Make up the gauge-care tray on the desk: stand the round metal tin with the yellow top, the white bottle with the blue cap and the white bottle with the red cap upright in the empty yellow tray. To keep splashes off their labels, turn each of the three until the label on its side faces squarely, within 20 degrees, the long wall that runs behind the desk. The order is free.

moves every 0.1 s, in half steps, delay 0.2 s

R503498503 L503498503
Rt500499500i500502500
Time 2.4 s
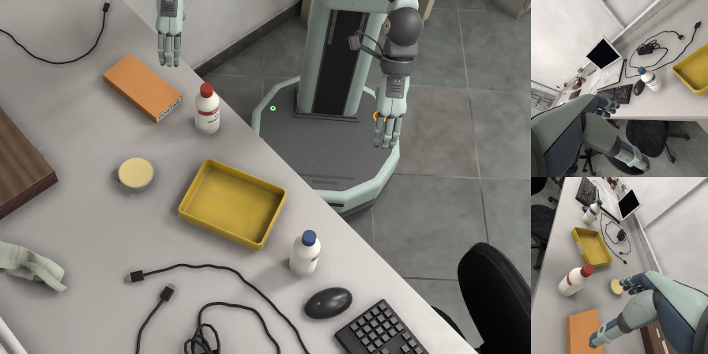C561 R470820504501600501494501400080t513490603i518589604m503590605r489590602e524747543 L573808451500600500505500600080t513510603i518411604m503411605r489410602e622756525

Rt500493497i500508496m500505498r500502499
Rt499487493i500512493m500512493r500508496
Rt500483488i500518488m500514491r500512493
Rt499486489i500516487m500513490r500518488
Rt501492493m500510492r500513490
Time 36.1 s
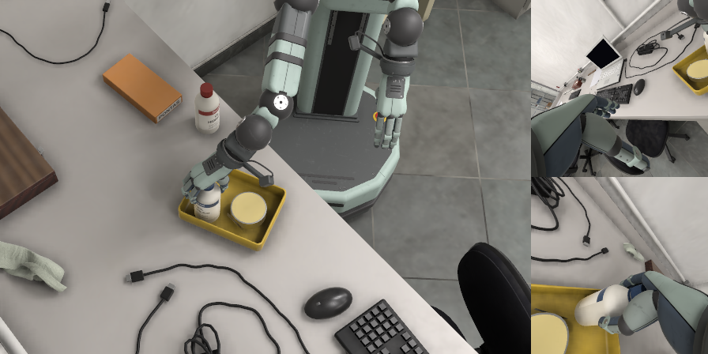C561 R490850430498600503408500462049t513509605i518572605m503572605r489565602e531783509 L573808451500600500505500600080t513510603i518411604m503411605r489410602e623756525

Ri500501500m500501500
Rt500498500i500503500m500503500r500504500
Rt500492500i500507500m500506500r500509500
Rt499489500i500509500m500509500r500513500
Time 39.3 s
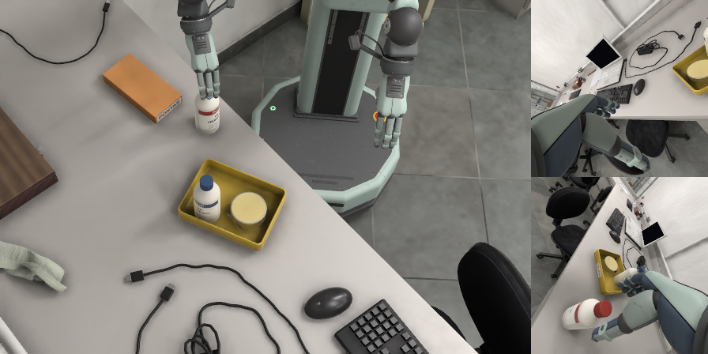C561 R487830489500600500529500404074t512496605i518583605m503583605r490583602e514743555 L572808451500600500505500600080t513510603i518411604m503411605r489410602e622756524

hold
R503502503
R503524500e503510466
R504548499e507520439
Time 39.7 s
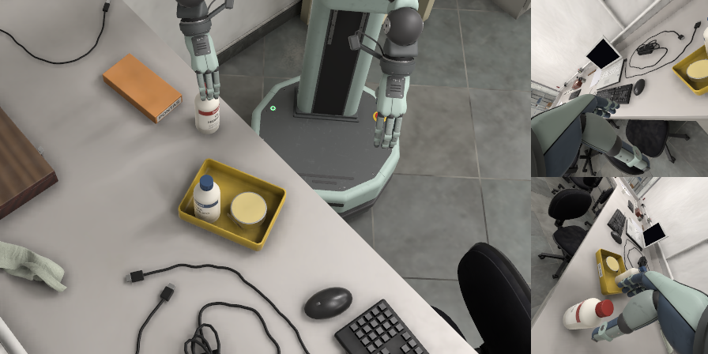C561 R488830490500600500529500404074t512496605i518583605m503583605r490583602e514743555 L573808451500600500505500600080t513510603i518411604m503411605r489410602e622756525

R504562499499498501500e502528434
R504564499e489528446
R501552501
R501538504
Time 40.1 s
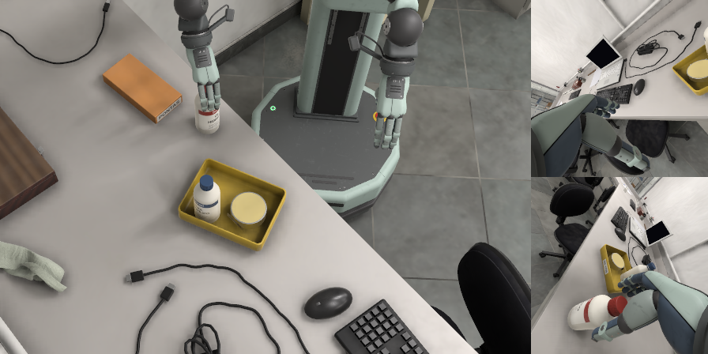C561 R488843489500600500529500404074t512496605i518583605m503583605r490583602e514748542 L573808451500600500505500600080t513510603i518411604m503411605r489410602e622756524

R501526504
R503518503
R504508501
hold
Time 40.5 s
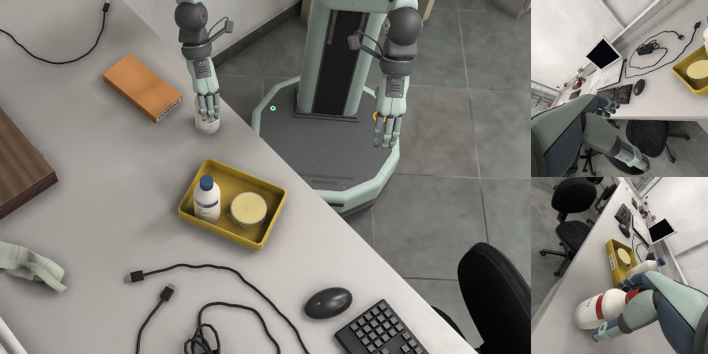C561 R488850489500600500529500404074t512496605i518583605m503583605r490583602e511751539 L573808451500600500505500600080t513510603i518411604m503411605r489410602e622756525

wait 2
R501498501t500501500i500498500m500499500r500499500
Rt500504500i500495500m500495500r500496500
Ri500495500
Rt500503500i500495500m500495500r500496500
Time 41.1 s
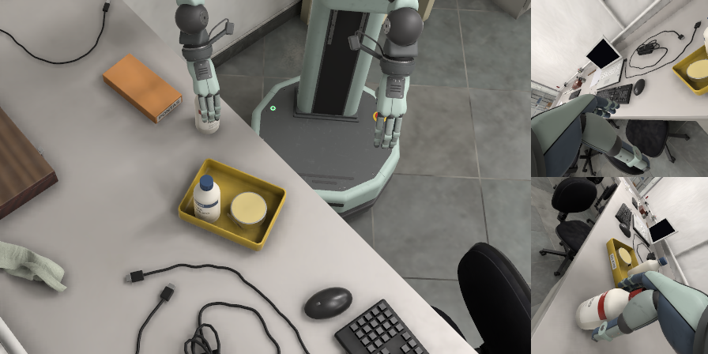C561 R488850489500600500529500404073t512496605i518582605m503582605r490583602e511751539 L573808451500600500505500600080t513510603i518411604m503411605r489410602e622756525

Rt500503500i500495500m500495500r500496500
Rt500503500i500495500m500495500r500496500
Rt500503500i500495500m500495500r500496500
Rt500503500i500495500m500495500r500496500
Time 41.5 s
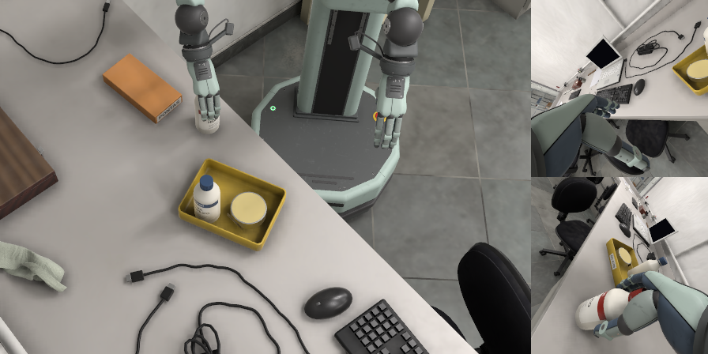C561 R488851489500600500529500404061t513501605i518575605m503575605r490578602e511751538 L573808451500600500505500600080t513510603i518411604m503411605r489410602e622756525

Rt500503500i500495500m500495500r500496500
Rt500503500i500495500m500500499r500496500
Rt500503500i500495500m500501500r499495500
Rt500498500i500498500r499495500
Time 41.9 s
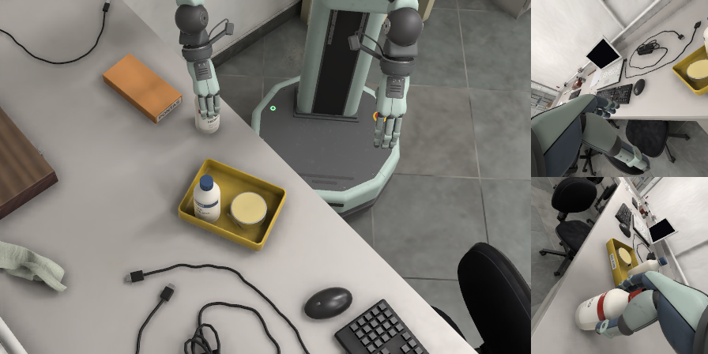C561 R488851489500600500530500404053t513504605i518569605m503570605r490573602e511751538 L573808451500600500505500600080t513510603i518411604m503411605r489410602e622756525

Rt500508500i500495500m500496500r500493500
Rt501518499i499490499m500493499
R503494503500502500500t502526497i499486498m500491499
R501478501500506500500i499486497r500496499
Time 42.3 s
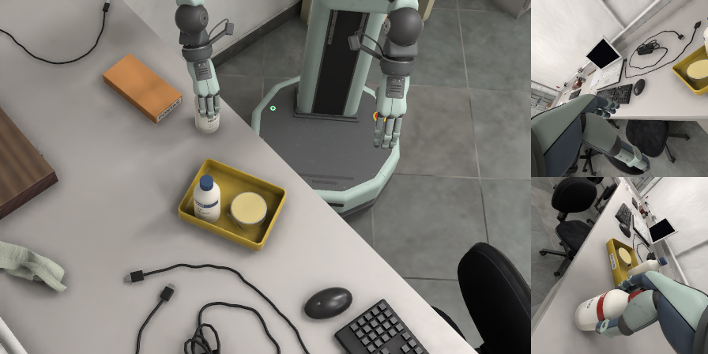C561 R488851489500600500529500404049t513506605i518567605m503570605r490565602e511751539 L573808451500600500505500600080t513510603i518411604m503411605r489410602e622756525

R503462500500512500500t501526496i500484497m500490499
R504454493500526500500t501526495m500490498r500496499
R506454486500540500500m501491498
R509462475499548499500
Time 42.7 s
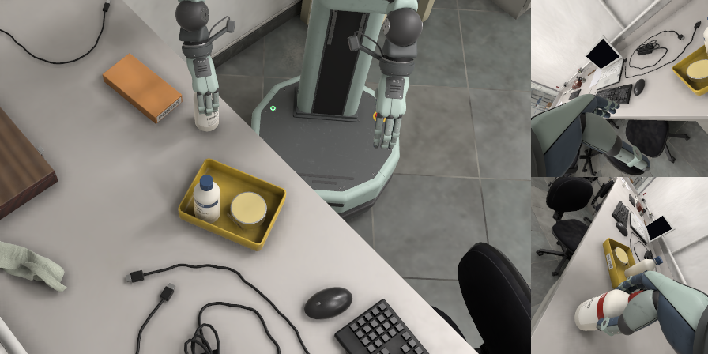C561 R488844488500600500518500402047t513507605i518566605m503568605r489564602e517748542 L572808451500600500505500600080t513510603i518411604m503411605r489410602e623756525

R509470466499552499500
R509480463500554500500
R509488463500554500500
R507492465500554500500e559518483
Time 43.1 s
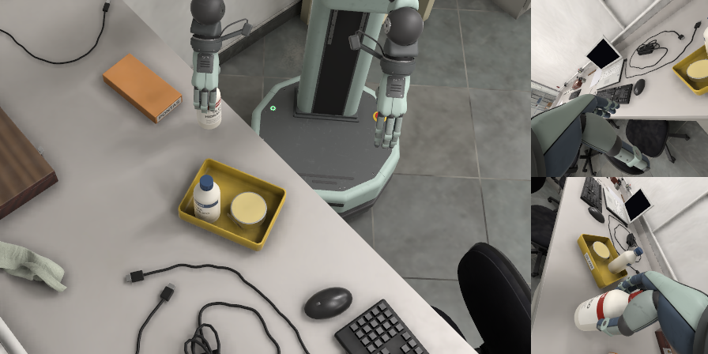C561 R489838481500600500479500402047t513507605i518565605m504568605r489564602e533748542 L573808451500600500505500600080t513510603i518411604m503411605r489410602e622756525

R507494465500554500500e540514489
R507496465500554500500e523510492
R507496465499556501500e511510489
R506496463499556501500e501512482
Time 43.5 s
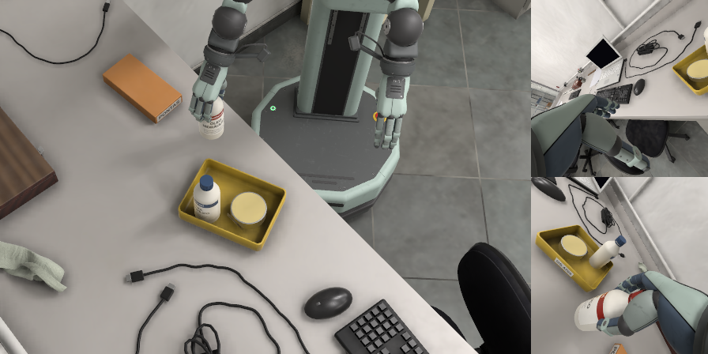C561 R491838473500600501442501418047t513507605i518565605m504568605r489564602e542751539 L573808451500600500505500600080t513510603i518411604m503411605r489410602e622756525

R506496463500554500500e493516473
R506496463500554500500e487520467
R504496465500554500500t500526496e483524460
R504496465499554501500e482532453
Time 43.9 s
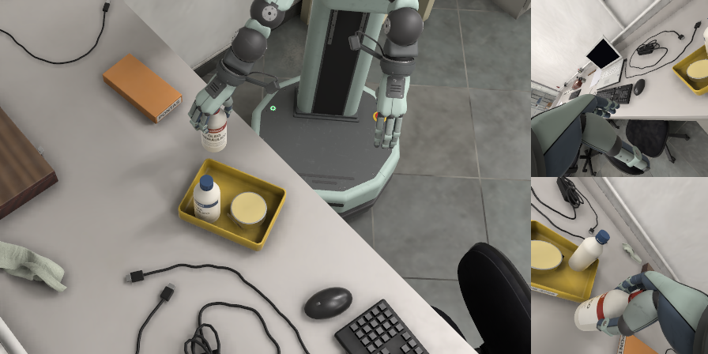C561 R492837464500600500414500449047t513507605i518565605m504568605r489564602e541754535 L573808451500600500505500600080t513510603i518411604m503411605r489410602e622756525

R504494465499552501500e490542448
R506494463500552500500
R509496460500552500500
R509496460499550501500
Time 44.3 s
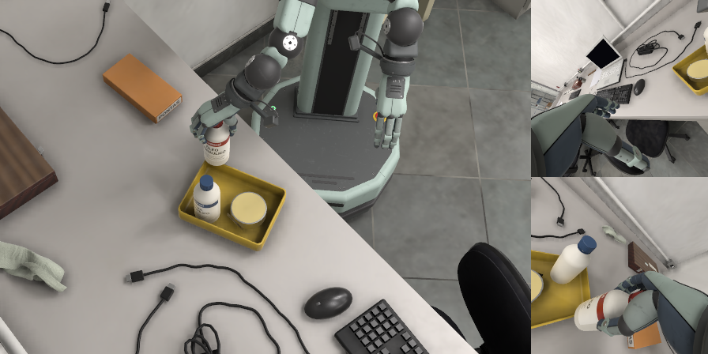C561 R493837456500600500401500484047t513507605i518565605m504568605r489564602e539762524 L573808451500600500505500600080t513510603i518411604m503411605r489410602e622756525

R507494462499546501500
R506494469500536500500
R506496477500526500500
R504496490500512500500
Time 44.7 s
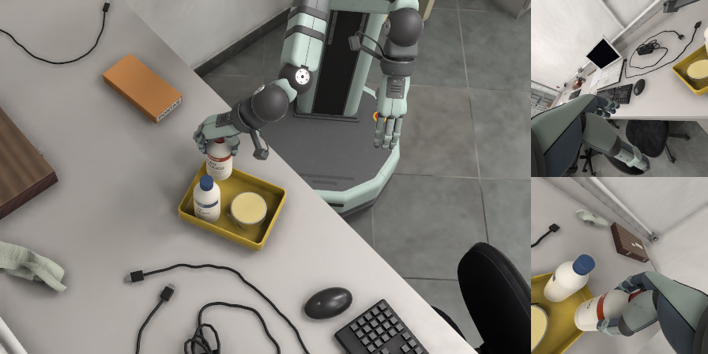C561 R494837446500600500403500524047t513507605i518565605m504568605r489564602e540779512 L573808451500600500505500600080t513510603i518411604m503411605r489410602e623756525

R503496500500504500500
hold
hold
R499516507
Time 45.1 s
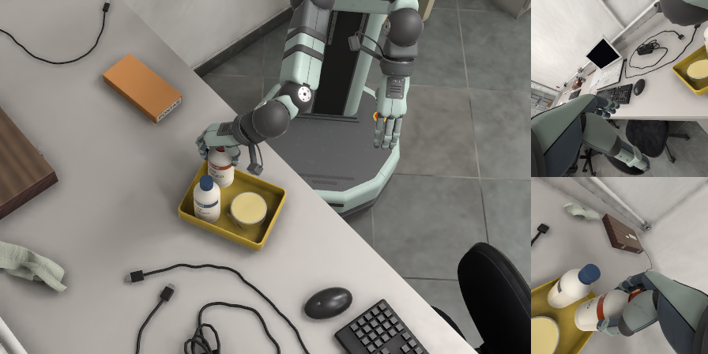C561 R495837445500600500404500530047t513507605i518565605m504568605r489564602e539783510 L573808451500600500505500600080t513510603i518411604m503411605r489410602e623755525

R497536508
R499542507
R497538506
R500528506
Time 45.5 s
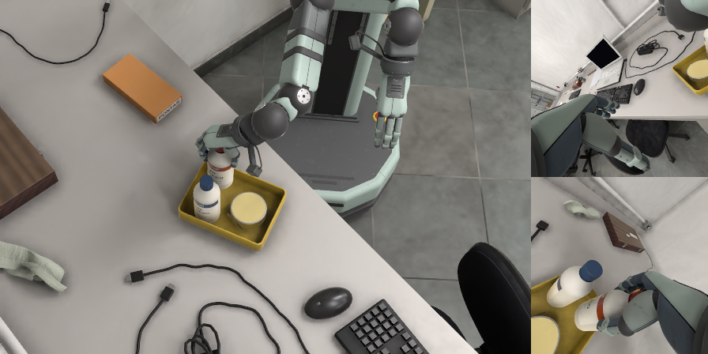C561 R494843445500600500404500529047t513507605i518565605m504568605r489564602e539784509 L573808451500600500505500600080t513510603i518411604m503411605r489410602e623756525

R501518504500500500500
R503514503
R503512503
R501506504
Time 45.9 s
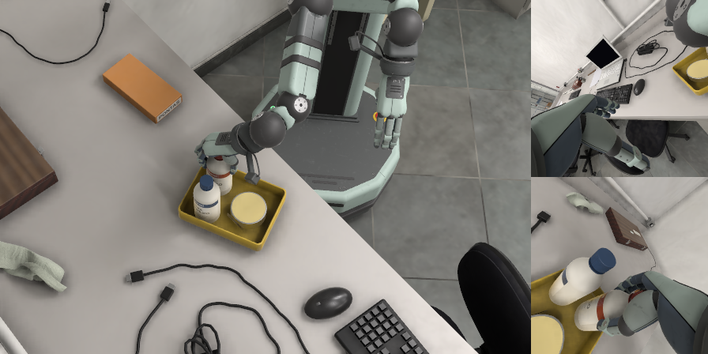C561 R494848446500600500404500529047t513507605i518565605m504568605r489564602e538786508 L573808451500600500505500600080t513510603i518411604m503411605r489410602e623756525

hold
hold
Rt499520498i499489498m500494499r501498500
Rt500507500i500496500m500498500r500499500
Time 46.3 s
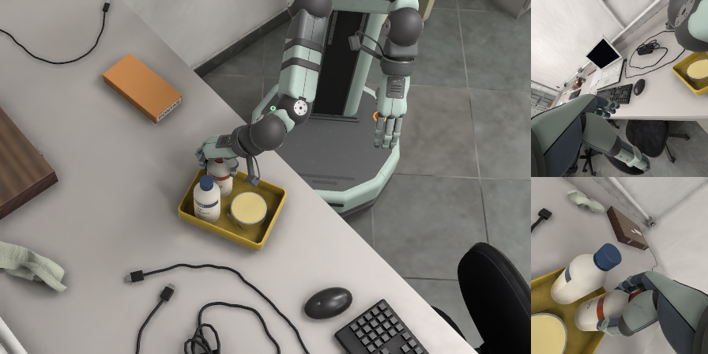C561 R494850446500600500404500529047t513507605i518565605m504568605r489564602e538786508 L573808451500600500505500600080t513510603i518411604m503411605r489410602e623756525

Rt500499500i500501500m500501500r500501500
hold
Ri500501500m500501500r500501500
Rt500499500i500501500m500501500r500501500
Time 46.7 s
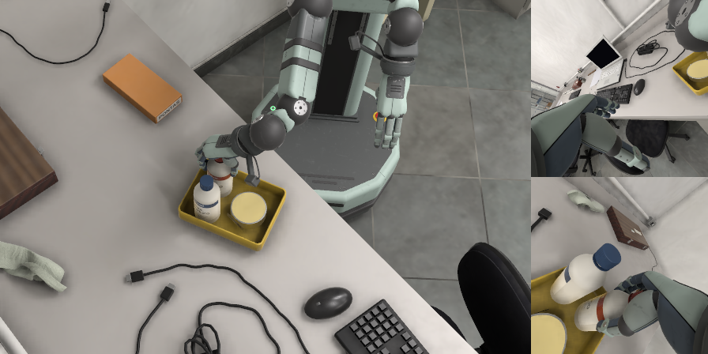C561 R494850446500600500404500529050t513505605i518566605m503569605r489565602e538786508 L573808451500600500505500600080t513510603i518411604m503411605r489410602e623756525

Rt500498500i500503500m500503500r500503500
Rt500494500i500509500m500507500r500509500
Rt500491500i500512500m500509500r500514500
Rt500494500m500508500r500512500
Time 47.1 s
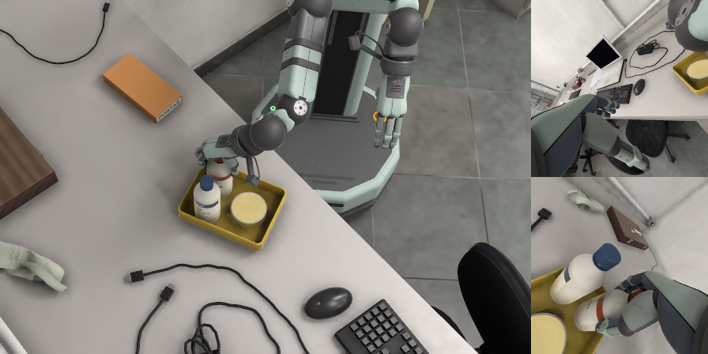C561 R494850446500600500404500529054t513503605i518569605m503572605r489567602e538786508 L573808451500600500505500600080t513510603i518411604m503411605r489410602e623756525

Rt500499500i499505500
hold
R500496503t500502500
R501476504500498500500
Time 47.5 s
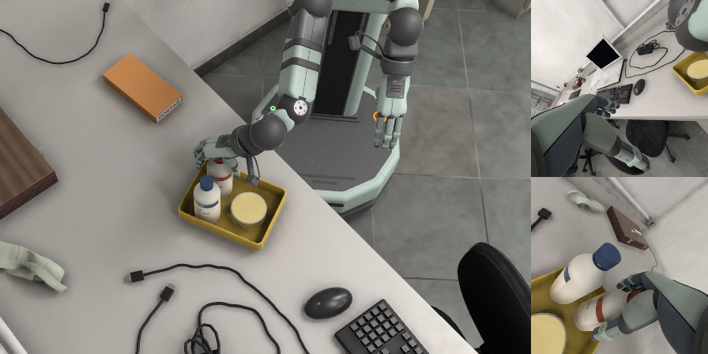C561 R494850446500600500404500529071t513497605i518580606m503580606r489580602e538786508 L573808451500600500505500600080t513510603i518411604m503411605r489410602e623756525

R501454504500494500500
R503432511500484500500
R506416520500476500500
R508406528500468500500
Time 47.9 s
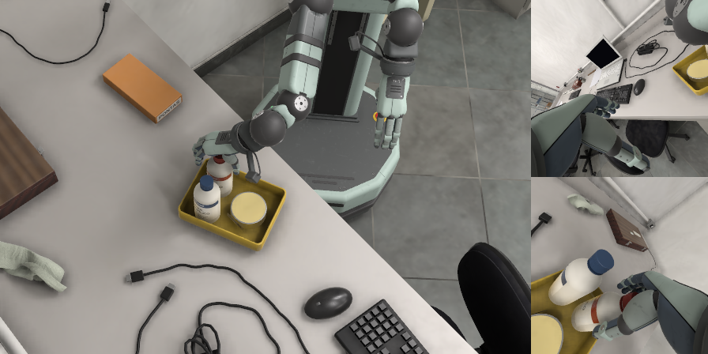C561 R494841446500600501403500524070t513498605i517581606m503581606r489581602e539781511 L573808451500600500505500600080t513510603i518411604m503411605r489410602e623756525

R510408535500464500500
R511416540500466500500
R510426538500472500500
R508442531500480500500
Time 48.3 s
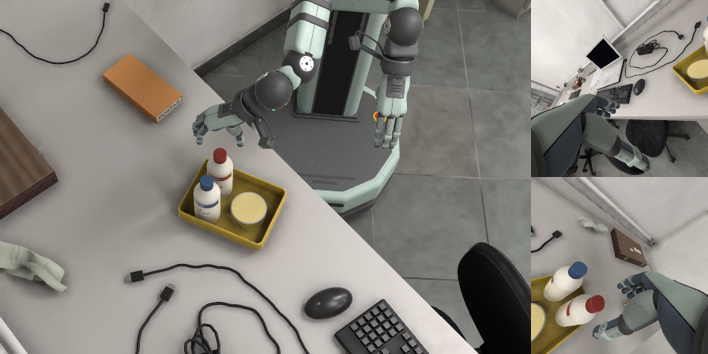C561 R496823452500600500400500501070t513498605i517581606m503581606r489581602e542762525 L573808451500600500505500600080t513510603i518411604m503411605r489410602e623756525

R507458524500486500500
R504478513500492500500
hold
hold
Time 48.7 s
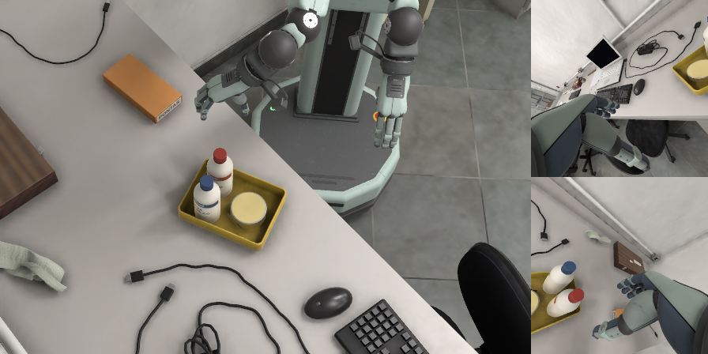C561 R497812458500600500401500487070t513498605i517581606m503581606r489581602e544756533 L573808451500600500505500600080t513510603i518411604m503411605r489410602e622756525

hold
hold
hold
hold
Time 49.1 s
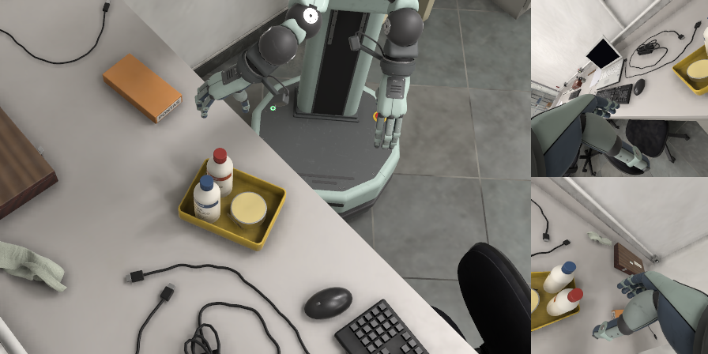C561 R497812458500600500401500486070t513498605i517581606m503581606r489581602e544756533 L573808451500600500505500600080t513510603i518411604m503411605r489410602e622756525

hold
R500498503
hold
hold
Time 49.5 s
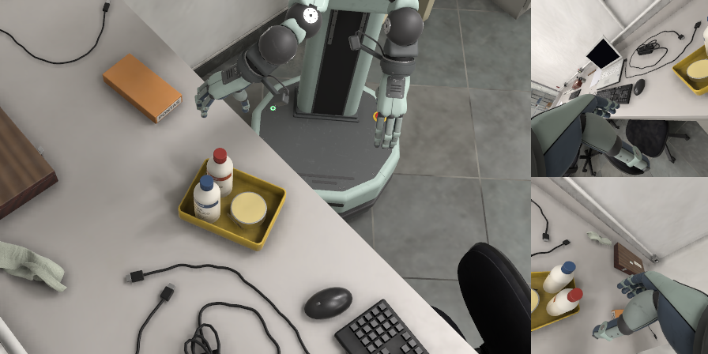C561 R497812458500600500401500486070t513498605i517581606m503581606r489581602e544756533 L573808451500600500505500600080t513510603i518411604m503411605r489410602e622756525

hold
hold
hold
hold
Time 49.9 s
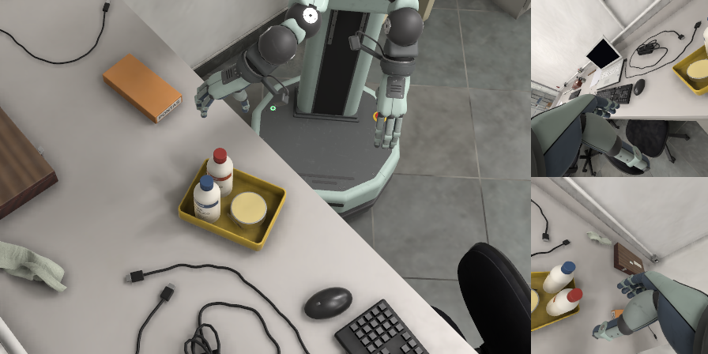C561 R497812458500600500401500486070t513498605i517581606m503581606r489581602e543755533 L573808451500600500505500600080t513510603i518411604m503411605r489410602e622756525

done
